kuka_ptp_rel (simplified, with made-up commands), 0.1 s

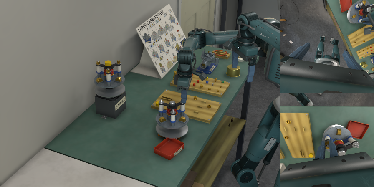R joints 81 32 -76 94 -97 99 92, 484 -125 168, 0 1 -100, 52 85 1, 14. L joints 133 32 -95 107 130 -97 76, 339 93 393, 0 0 -100, 0 -100 0, 110. Torso joints 433. Base. Camera 1136 1394 1198, -24 -82 -52, -96 29 -2

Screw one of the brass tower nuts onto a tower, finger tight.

R: PTP_REL {A1 0.00, A2 0.04, A3 -0.03, A4 0.09, A5 -0.08, A6 -0.03, A7 -0.27}
R: GRIP(8.0)
